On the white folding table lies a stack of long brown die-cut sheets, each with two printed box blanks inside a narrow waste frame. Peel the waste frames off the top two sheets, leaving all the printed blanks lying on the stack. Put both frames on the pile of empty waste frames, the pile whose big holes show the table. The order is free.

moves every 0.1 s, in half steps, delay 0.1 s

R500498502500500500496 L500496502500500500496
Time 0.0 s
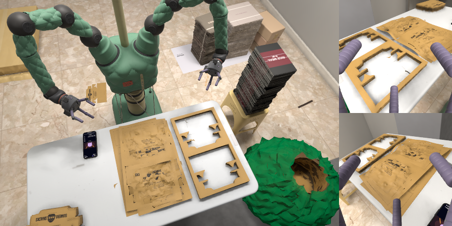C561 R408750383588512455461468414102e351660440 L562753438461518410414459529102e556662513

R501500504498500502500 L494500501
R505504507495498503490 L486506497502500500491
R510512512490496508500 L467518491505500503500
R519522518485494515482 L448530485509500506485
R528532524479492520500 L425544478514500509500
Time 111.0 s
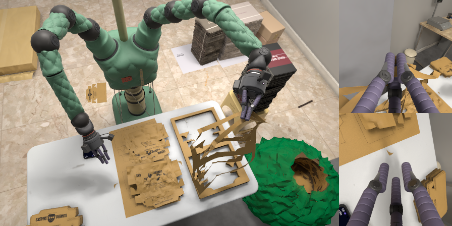C561 R430773332541573445543431442023e382660416 L567655335467514407419445520005e540645466

Re508494483 Le509454496
Re508494483 Le509456496
Re508494483 Le509458494
Re507496485 Le510460492
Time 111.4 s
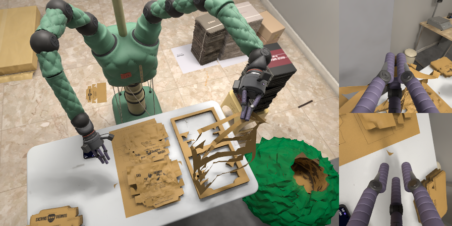C561 R430773332541573445543431442023e383658413 L567655335467514406419445520005e541637466

Re507496485 Le508460491
Re507496485 L497496504e508462489
Re507494485 Le508464489
Re507496485 Le508466489
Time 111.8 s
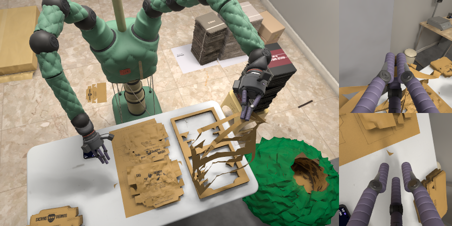C561 R430773332541573445543431442023e383657412 L567655335467514407419445520005e542630466

Re507496487 Le508472489
Re506498489 L499496504e508478489
Re506498491 Le506484491
R500494502
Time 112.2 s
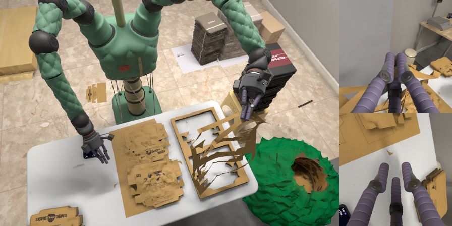C561 R430773332541573445543431442023e384656410 L567655335467514407419445520005e543625465

Re503498495 Le504492491
L497494504
hold
hold
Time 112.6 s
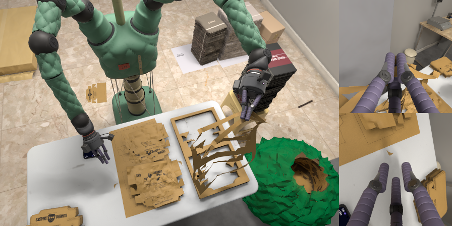C561 R430773332541572444543431442023e384655410 L567655335467514407419445520005e544623465

hold
hold
hold
hold
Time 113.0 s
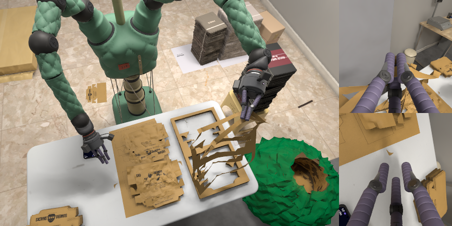C561 R430773332541572444543431442023e384655410 L567655335467514407419445520005e544623465

hold
hold
hold
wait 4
L505498495
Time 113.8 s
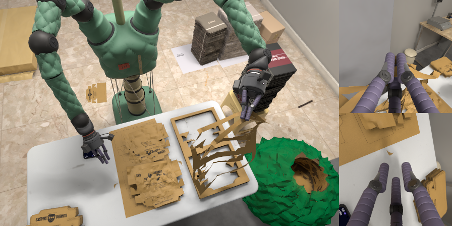C561 R430773332541572445543431442023e384655410 L567655335467514407419445520005e544623465

L511502486
L523508468
L535516452
L543520442498498502500
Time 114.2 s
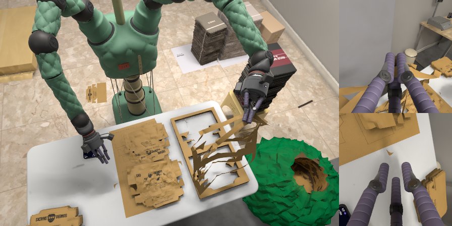C561 R430773332541572444543431442023e384655410 L571656329467514407419445520005e545629461

L546524438
L539532449
L528544463
L516556481
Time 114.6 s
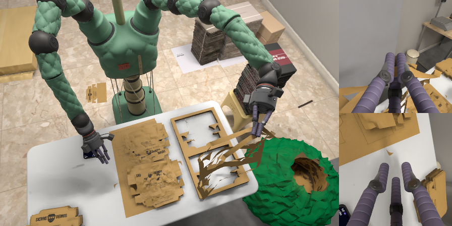C561 R430773332541573444543431442023e384655410 L577661321467514407420444520005e545648450

L507564497
L498562518500500502500
L490554539502500502500
L481544559504500503500
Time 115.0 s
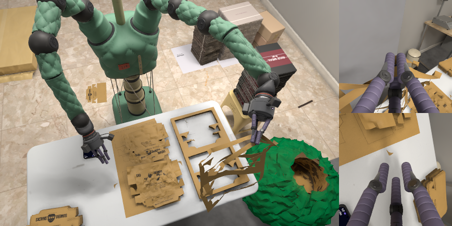C561 R430773332541573445543431442023e384655410 L578671322468513406420444520005e546652450

L472540586505502503500
L463538609507502504500
L460540624509502506500
L456542632509504506500
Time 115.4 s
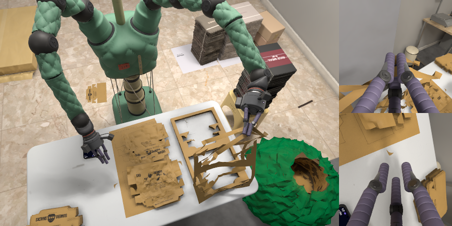C561 R430773332541572445543431442023e384655410 L574678336467515407421441518005e549635461

L456550632509504504500
L457558628509504504500
L457566626509504504500
L458570624509504504500
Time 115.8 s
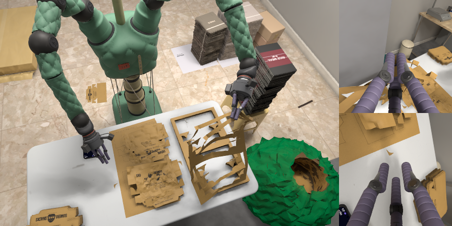C561 R430773332541572445543431442023e384655410 L568687355466519408423439516005e550625473

L460572622507504504500
L460574620508504502500
L462580615508504502500e521494537
L465586609508504502500e524510530
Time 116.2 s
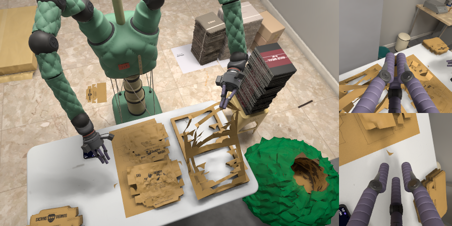C561 R430773332541572445543431442023e384655410 L562699374465522409424437514005e551622482

L466596603507504504500e530522523
L467602597507504504500
L468606593
L471608592506502501500
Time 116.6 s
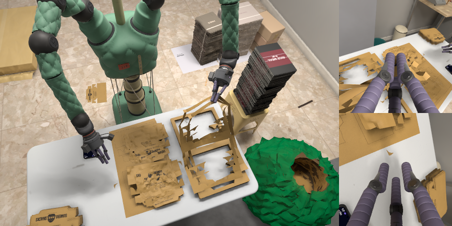C561 R430773332541572445543431442023e384655410 L557714389463525410425435513005e556625486

L471610590508502502500
L471610588508502502500
L473616582508502502500
L476618577506502501500
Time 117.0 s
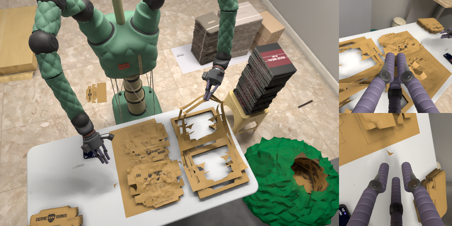C561 R430773332541572445543431442023e384655410 L553732403462528412426434511005e561635488

L477624571506502501500
L478624565506500501500
L479626563508500502500
L481622559
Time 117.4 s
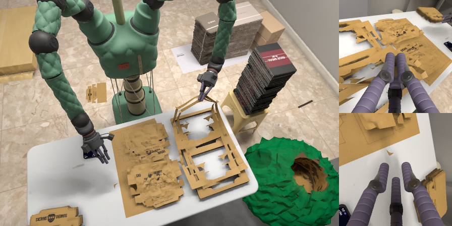C561 R430773332541573445543431442023e384655410 L550752413461530413426433510005e567650490

L483614552506500501500
L487604542506500501500
L489596532
L490590527
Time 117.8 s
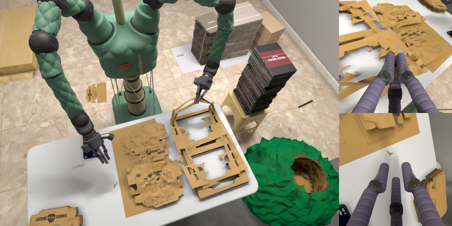C561 R430773332541573444543431442023e384655410 L548769420461532414427432508005e570665493

L491586523504498501500
L494584521504498501500
L494582521
L494576519504500501500
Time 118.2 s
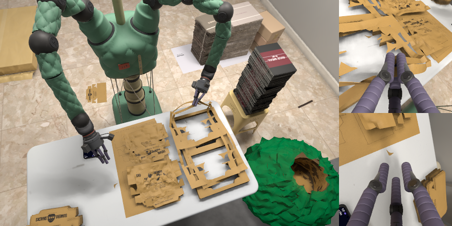C561 R430773332541573444543431442023e384655410 L547783423461533414427432507005e571677494

L494562517
L496544511
L496524507
hold
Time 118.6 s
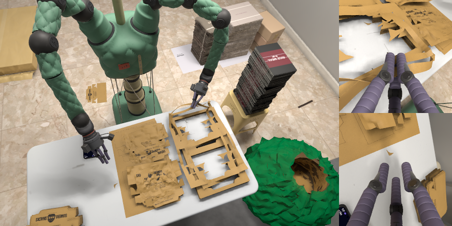C561 R430773332541573444543431442023e384655410 L546792425461534414428431506005e571685495

hold
L498498502
hold
hold
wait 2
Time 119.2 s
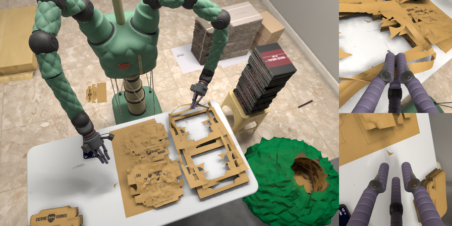C561 R430773332541573444543431442023e384655410 L546792425461534414428431506005e571686495

L498496500
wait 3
L500498498502500500500
L501500494504500501500
L505502487508500502500
L506504479512500502500
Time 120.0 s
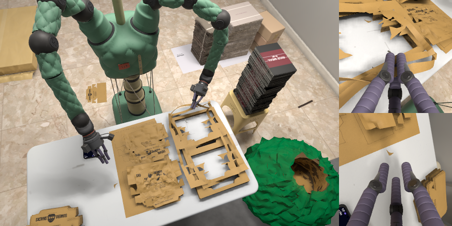C561 R430773332541572444543431442023e384655410 L547793424461535415428431505005e570685494

L509504475516500503500
L510504473516500503500
L511504478514500503500
L508502483510500502500
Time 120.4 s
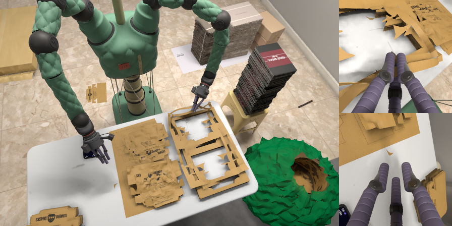C561 R430773332541573445543431442023e384655410 L548794420460541418429429499005e570684490

hold
hold
hold
hold
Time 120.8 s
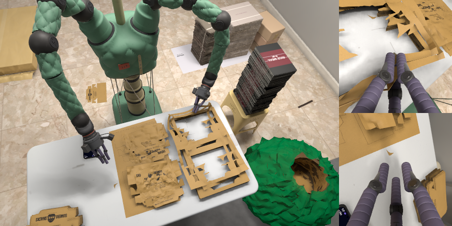C561 R430773332541573444543431442023e384655410 L549794419460543419430429498005e570683489

hold
L498496502500500500519
hold
hold
hold
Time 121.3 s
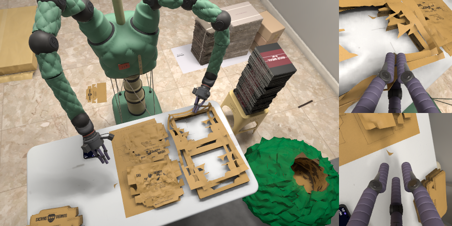C561 R430773332541573444543431442023e384655410 L549794419460543419430429498005e570683489

hold
hold
L498498502500500500520
hold
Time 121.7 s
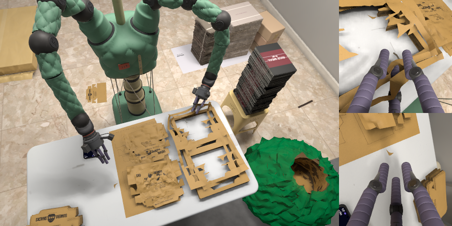C561 R430773332541573444543431442023e384655410 L549794419460543419430429497026e570683489

hold
L500496500
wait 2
L500496502
L502498511500500500503
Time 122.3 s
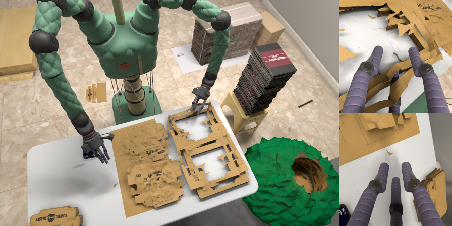C561 R430773332541573444543431442023e384655410 L549794419460543419430429497044e570683489

L506498522
L513500537
L518500551
L522500560
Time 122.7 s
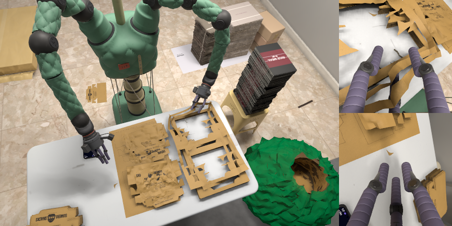C561 R430773332541573445543431442023e384655410 L550795424460543419430429497047e571683492

L523498566
L522494572
L520488578
L519474575504500501500
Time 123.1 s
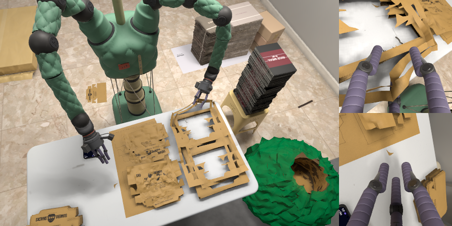C561 R430773332541573445543431442023e384655410 L554794434460543419430429497047e573683500

L516454571510500502500
L512424558517500506500
L508400549523502507500
L506382540527502508500
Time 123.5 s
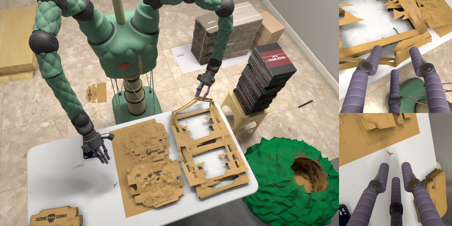C561 R430773332541573445543431442023e384655410 L557783445459549423432428491047e574671506

L504378538529502508500
L504390531527500508500
L502410527523500507500
L499440516
